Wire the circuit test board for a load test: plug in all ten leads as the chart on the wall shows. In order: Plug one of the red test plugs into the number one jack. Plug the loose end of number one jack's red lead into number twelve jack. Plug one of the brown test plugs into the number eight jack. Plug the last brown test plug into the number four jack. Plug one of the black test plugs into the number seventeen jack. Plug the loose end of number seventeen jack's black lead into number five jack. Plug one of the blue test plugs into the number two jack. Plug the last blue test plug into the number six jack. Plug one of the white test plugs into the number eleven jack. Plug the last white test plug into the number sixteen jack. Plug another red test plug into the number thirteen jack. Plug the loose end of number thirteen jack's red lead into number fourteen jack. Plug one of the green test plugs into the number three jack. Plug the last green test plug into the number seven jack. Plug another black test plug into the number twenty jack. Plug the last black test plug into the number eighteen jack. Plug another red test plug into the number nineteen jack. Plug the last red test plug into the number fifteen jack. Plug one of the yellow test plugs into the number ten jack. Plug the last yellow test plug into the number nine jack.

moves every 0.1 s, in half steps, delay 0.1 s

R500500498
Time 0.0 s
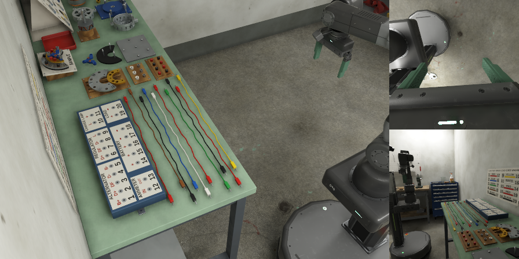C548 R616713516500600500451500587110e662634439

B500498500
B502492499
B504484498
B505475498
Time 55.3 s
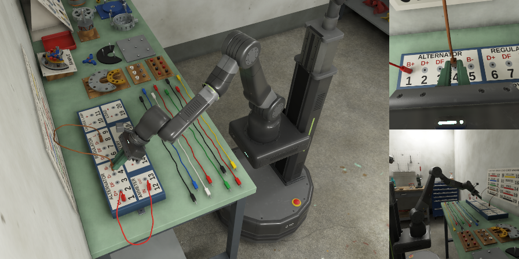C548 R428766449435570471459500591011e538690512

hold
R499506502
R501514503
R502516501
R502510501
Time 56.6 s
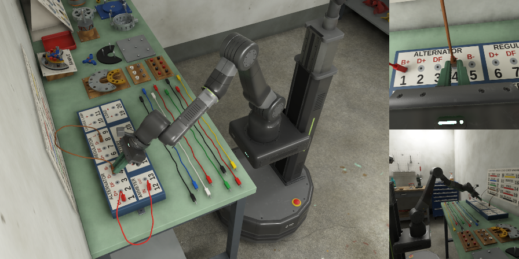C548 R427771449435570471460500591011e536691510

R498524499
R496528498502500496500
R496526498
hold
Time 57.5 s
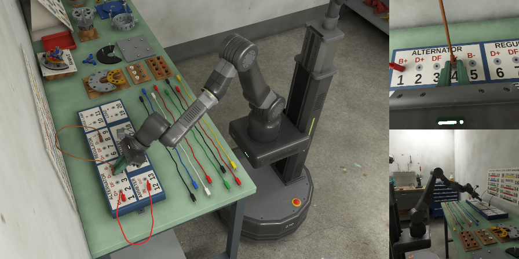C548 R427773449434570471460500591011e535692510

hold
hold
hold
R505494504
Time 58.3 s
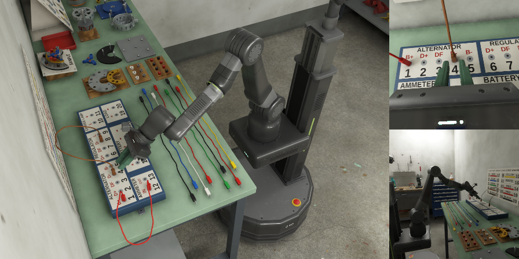C548 R435763454435570471458499591019e544686517

R553434566523484493500
R542452576535474490500
R527470580541468488500
R518484581542466486500
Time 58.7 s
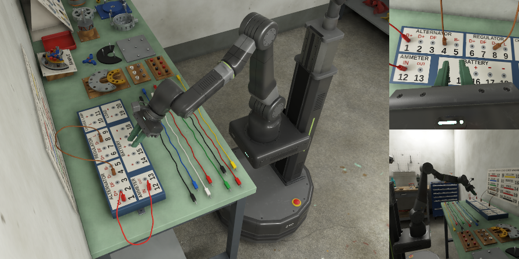C548 R444752469444580477443482580019e554681527

R511492582542468486500
R507494585543468487500
R506496584543468487500
R505496581543468487500
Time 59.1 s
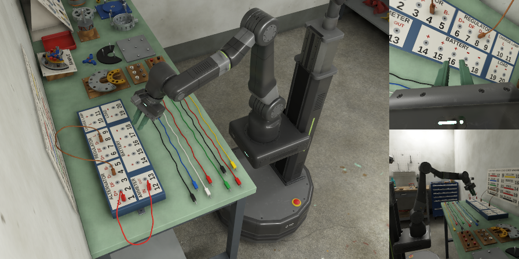C548 R446751487457590492423468555019e554680531

R506496582543468487500
R506496582543468489500
R505496581543468489500
R505496579543468489500
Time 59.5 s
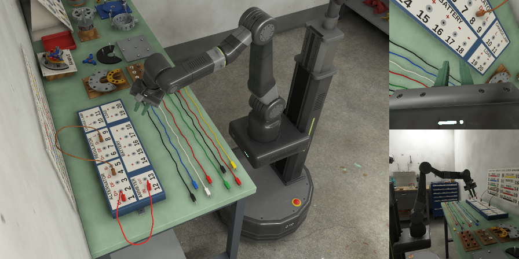C548 R448750505465593512410463522019e552681532

R505496579543468489500
R505496579543468489500
R505496579543468487500
R506496578543470487500
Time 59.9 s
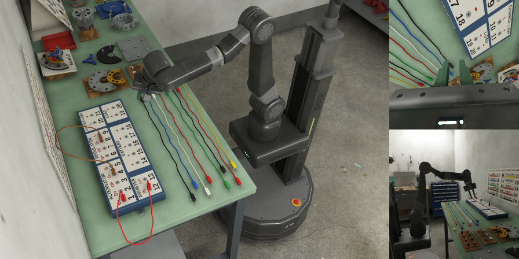C548 R448749522468589533405470487019e552680533

R505504575543468489500
R504516572543468489500
R503536565541468488500
R503556556540470490500
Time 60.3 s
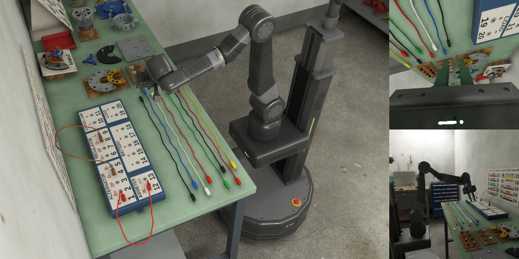C548 R449753538465578552410488457019e552680535

R500578539530476492500
R496592523520484496500
R496580514
R499558506
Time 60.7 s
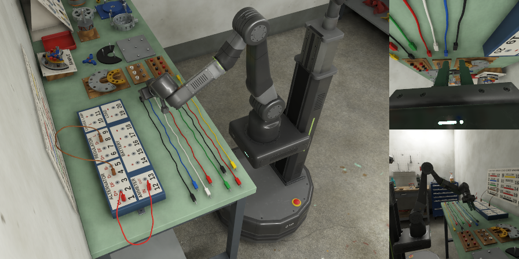C548 R448771544461571559416500445019e545682532

R501530503500500500500
R502508501
hold
hold
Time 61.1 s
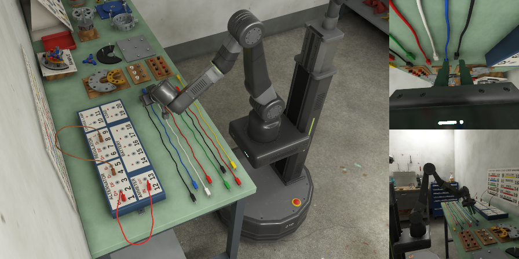C548 R448775545461570559416500445019e543683532

R485504518500506500500
R470512537500510500500
R464522545500512500500
R468528541500512500500
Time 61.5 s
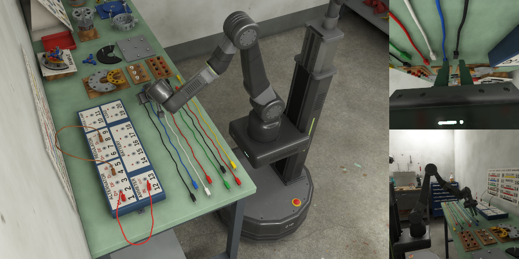C548 R443778551465571562413500451019e537685532

R479532526
R492528512
R500518504
R502508501
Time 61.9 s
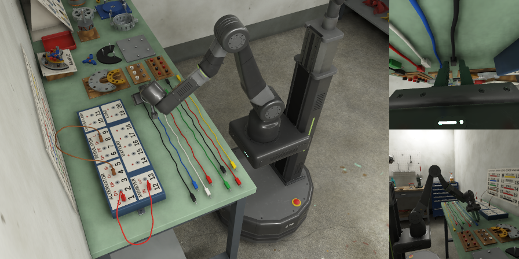C548 R440784555467571563412500453019e531688532

hold
hold
R502498501500500500481
hold
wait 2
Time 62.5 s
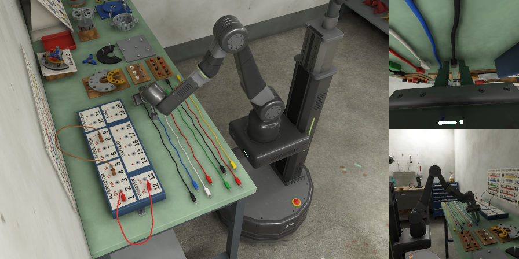C548 R440784555467571563412500453017e530688531

hold
hold
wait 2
R503462499
R503424499497502503500
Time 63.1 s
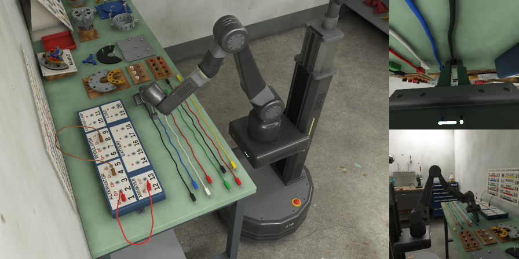C548 R440782555467571563412501453011e532687532

R500398500484512506500
R496390498474522510500
R495398491464528512500
R495412482458532514500
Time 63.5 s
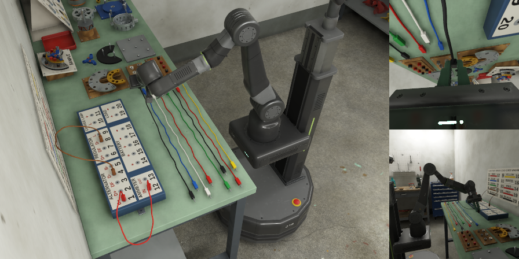C548 R439759554470579553406486467011e542683536

R492428464456534515500
R490444445456534515500
R491464434456532515500
R490480430456532515500
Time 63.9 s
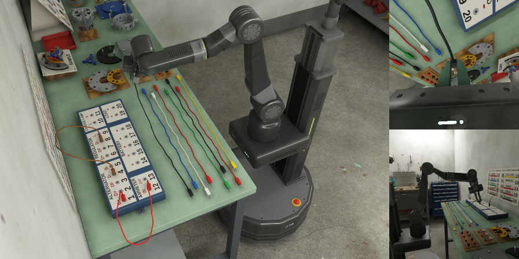C548 R437747543471591531405470500011e544682537

R491486428456534515500
R493488429456534515500
R495490429456532515500
R495492429456532515500
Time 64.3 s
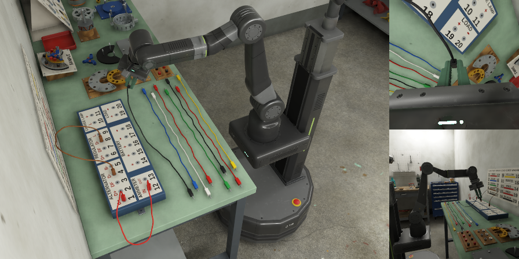C548 R435744527466594508413465535011e546682536

R494492431456532515500
R496492432456534515500
R498492433455534517500
R498494433455532517500
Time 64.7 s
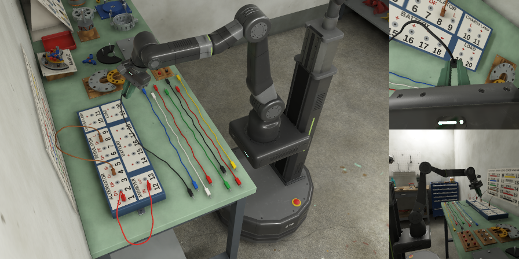C548 R433743511454588488430473566011e550680536

R499498436456532515500
R499510436456532515500
R499536440458532516500
R501564450463528514500
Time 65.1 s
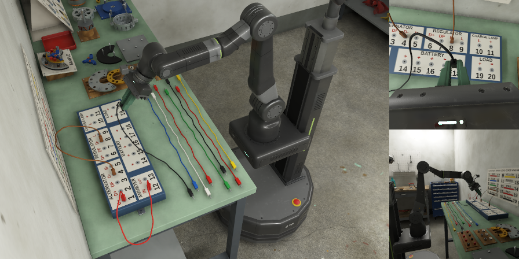C548 R432747497440575474452492587011e554680536

R503586470476518509500
R502592490489508504500
R501574498
R500550500
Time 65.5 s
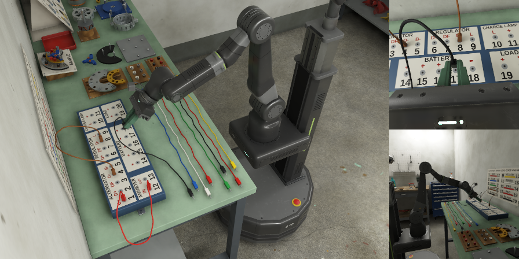C548 R432765493434570471460500591011e550681533

R502528501
R502514501
R502508501
R502508501
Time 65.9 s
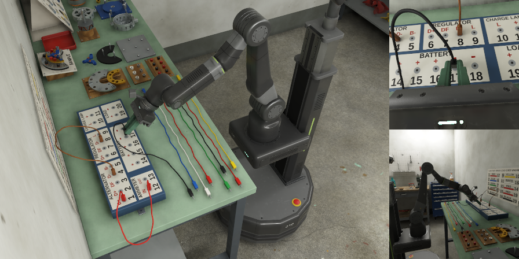C548 R432769493434569471459500591011e548682532

R502506501
hold
hold
R502508501
R500514500501500498500
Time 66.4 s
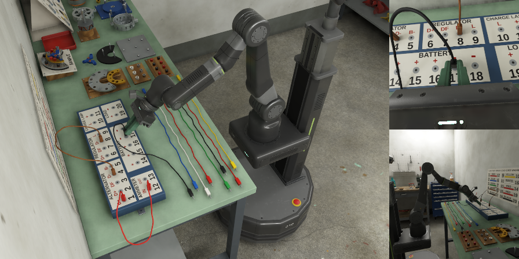C548 R432770493434569471459500591011e547682531

R498518499
R498518499502500496500
R498522499
R496522498
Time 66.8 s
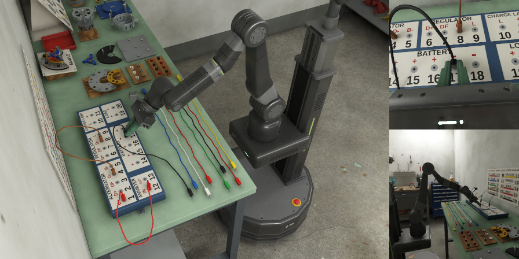C548 R432773493435570471459500591011e545682531

R496522498
hold
hold
R500510500501500498500
R502500501500500500510
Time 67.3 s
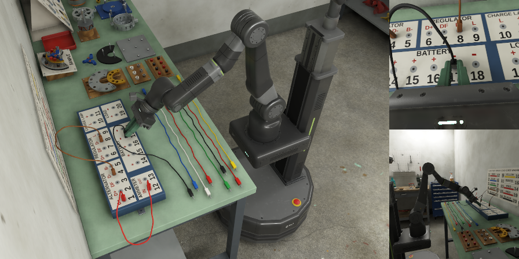C548 R432773493434569471459500591011e546682531

R502498501500500500508
hold
R502498501
R505494502
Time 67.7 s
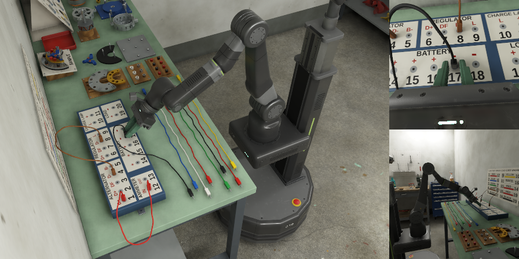C548 R432773493434569471459500591019e546682531

R522472510
R543446517499500497500
R565426516497504492500
R575424508494512484500
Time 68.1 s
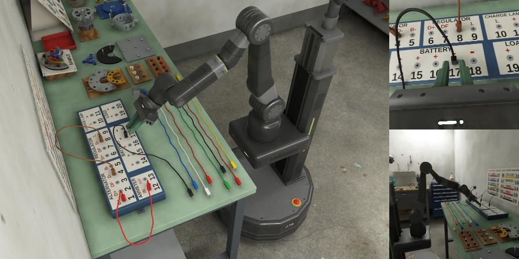C548 R439765496435570471460501592019e557679537

R571438493490520474500
R560458479486528463500
R553474467484532458500
R550482459482532457500
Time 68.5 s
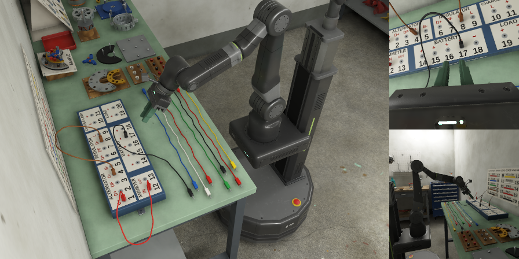C548 R453753493447581474478516596019e566678540

R548490454482532457500
R545494450483532455500
R542496451485532456500
R540496450484530458500
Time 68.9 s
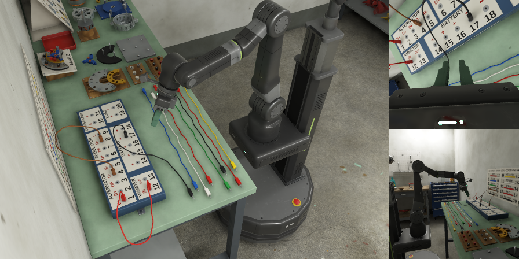C548 R463751483469591474510530595019e563678537

R540496450482530457500
R540496450482532457500
R540496450484532458500
R539496452484530458500
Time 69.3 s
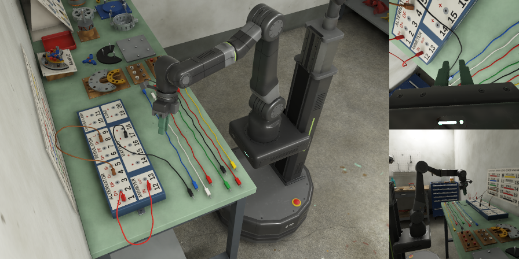C548 R472750472492594467542533584019e558679533

R539498454482530459500
R537504453482532459500
R536512455482532457500
R533522458482530457500
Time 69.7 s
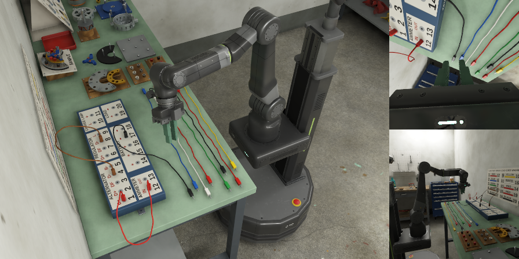C548 R480750461512588454570525567019e554680530

R527536466483530459500
R521548472483530459500
R514568478487526466500
R509582484489520475500
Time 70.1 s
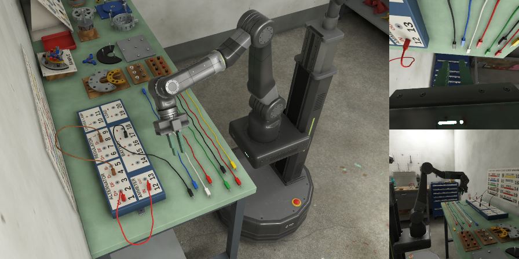C548 R486760454526575440589506546019e548682528

R507576490493510486500
R504558495
R503532499
hold
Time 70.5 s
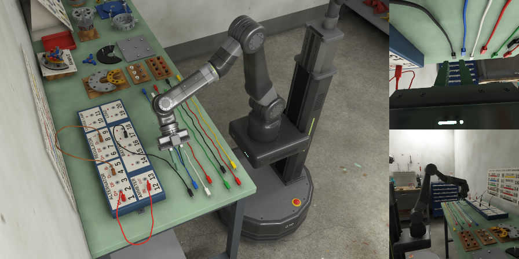C548 R487775451529570435592500540019e542685524

hold
hold
R512502473500498500500
R526508444500496500500
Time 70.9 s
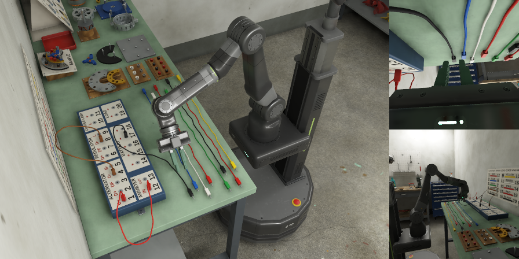C548 R488775449529570435591500541019e542685523

R531516426500494500500
R532522431500494500500
R522532453499496502500
R511534481
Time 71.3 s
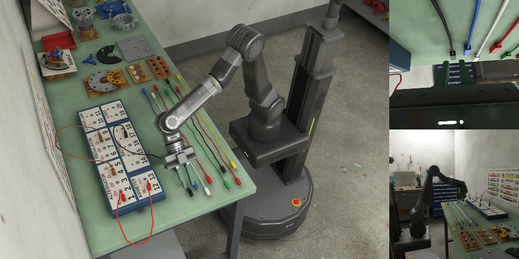C548 R494781435531571437590500544019e541687516

R503524497500500500500
R502510501
hold
hold
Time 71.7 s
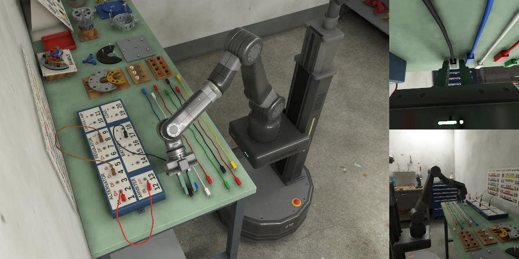C548 R494785434531571437590500544019e539688514

R501498503500500500481
hold
hold
hold
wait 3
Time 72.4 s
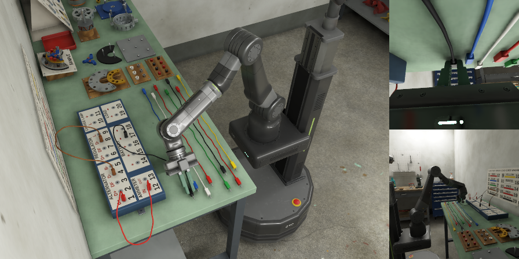C548 R494785434531571437590500544011e539688514

hold
R502464501
R502426501499498502500
R502400501504492511500
R496390500508484521500
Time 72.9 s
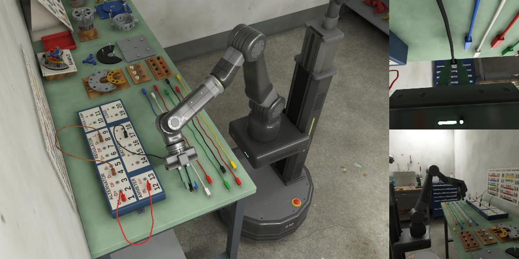C548 R494771434531573438588502547011e545685518

R487386499511476534500
R477388503515468544500
R458396505517464550500
R439406509517464550500
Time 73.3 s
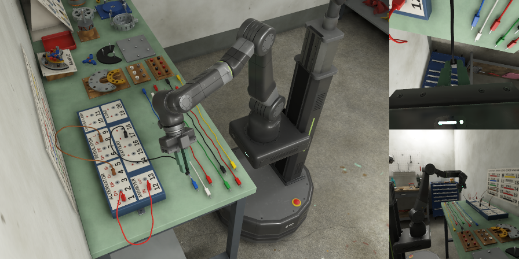C548 R488747434518586453572521566011e550683519

R422424513519464550500
R414436516518464552500
R411444517518464552500
R410446518518464552500
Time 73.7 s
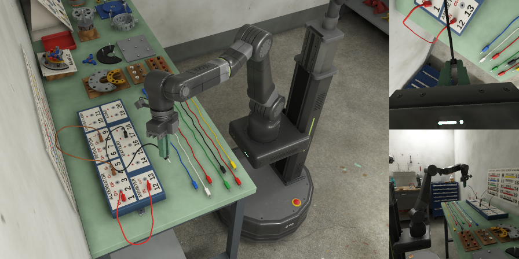C548 R470732438494594467540532586011e546686514

R411448517518464552500
R413448517518464552500
R415448518518462552500
R417450519518462552500
